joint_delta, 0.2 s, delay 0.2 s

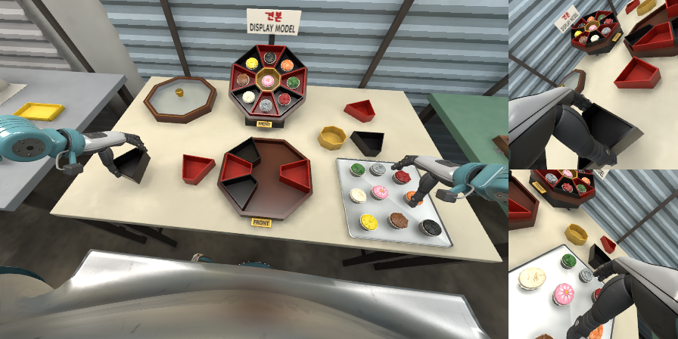R joints 21 92 -40 125 47 -41 52, 407 -391 84, 0 1 -100, 100 5 0, 96, tips 15 -11 123, 21 105 124, 4 105 125. L joints 44 96 -63 118 75 -29 12, 398 417 88, 0 0 -100, -95 31 0, 87, tips 15 3 125, 21 -99 126, 4 -99 125. Torso joints 336. Base. Head 6 57. Camera 127 8 528, 54 6 -84, 11 -99 0

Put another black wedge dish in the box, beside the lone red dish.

R500500500500500500500499t500500500i500500500m500500500 L523360531646172233948485t502468500i499522502m500512500
